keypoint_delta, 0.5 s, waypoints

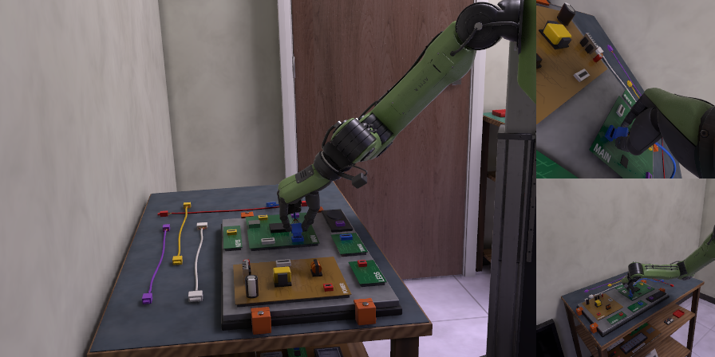R 35 424 1143, -8 93 35, -99 -4 -10, 9, tips 16 29 124, 17 60 126, 7 45 62, -10 43 56. Base. Camera 1271, -1 27 96, 100 5 0

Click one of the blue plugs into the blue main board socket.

R498501498492501498510501500t501516496i502484495m500500500r500499501 B500500500
